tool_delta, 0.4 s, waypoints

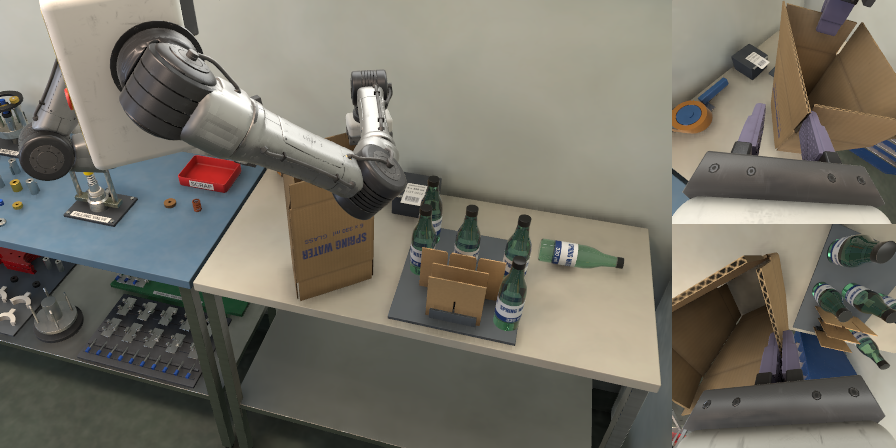R 52 834 1194, 1 100 1, 99 -1 16, 3. L -158 843 1222, 87 47 15, 17 -1 -99, 44. Base. Camera 2039, -2 66 75, 100 3 0

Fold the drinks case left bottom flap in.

R501498499501500498498 L498468516500500500499 B500500500
